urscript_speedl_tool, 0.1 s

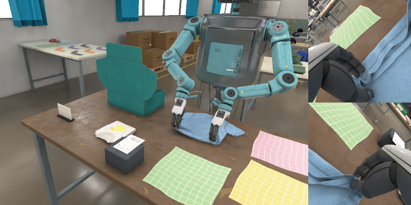R 138 548 923, 0 100 0, -48 0 -88, 0, tips 17 42 123, 22 57 125, 3 53 124. L 316 576 870, -3 100 -5, 51 5 86, 37, tips 15 -21 124, 21 -73 125, 4 -73 125. Base. Camera 1395, 1 42 91, 100 -3 0

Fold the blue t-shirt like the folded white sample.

speedl(in_tool([0.000, 0.000, 0.000, 0.00, 0.00, 0.00]), a=5) # right
rq_move(255) # right
set_thumb([0.000, 0.000, 0.000]) # right
set_index([0.000, 0.000, 0.000]) # right
set_middle([0.000, 0.000, 0.000]) # right
speedl(in_tool([0.000, 0.000, 0.000, 0.00, 0.00, 0.00]), a=5) # left
rq_move(206) # left
set_thumb([0.001, -0.055, -0.011]) # left
set_index([-0.005, 0.033, -0.006]) # left
set_middle([0.003, 0.017, -0.001]) # left
set_base([0.000, 0.000, 0.00])
